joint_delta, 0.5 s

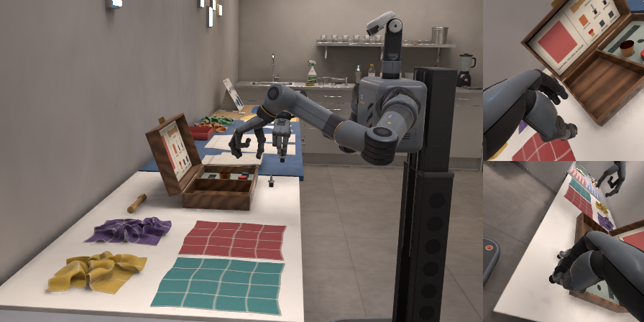R joints -5 39 12 139 79 -98 -34, 395 -241 969, 1 1 -100, 32 95 1, 0, tips 17 36 123, 24 49 124, 6 54 125, -13 41 59. L joints 36 65 -26 124 60 -76 34, 569 197 1051, -1 -1 -100, -94 34 0, 49, tips 17 -14 124, 27 -80 125, 6 -80 124, -13 -40 66. Torso joints 664. Base. Camera 704 1974 1415, -6 -98 -21, -100 6 1

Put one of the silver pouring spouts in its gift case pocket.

R521504489480499502500500t501505499i500499499m500497498r500500500 L501499499499500500499501t500500500i500500500m500500500r500500500 B500500500
